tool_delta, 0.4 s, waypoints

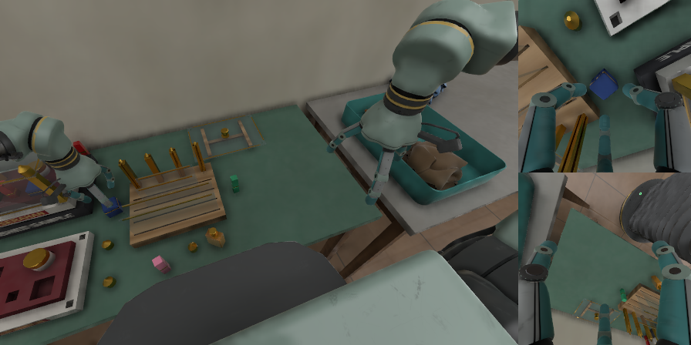R 224 360 301, 0 100 0, -94 0 -34, 142, tips 0 -82 147, 71 41 147, -71 41 147. L -456 553 349, 0 100 0, -95 0 -32, 61, tips 0 39 146, 33 -19 146, -33 -19 147. Base. Camera 634, 0 79 62, 100 0 0

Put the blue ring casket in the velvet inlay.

R500500500500500500500t500500500i500500500m500500500 L500499543500499499501t500500500i500500500m500500500 B500500500
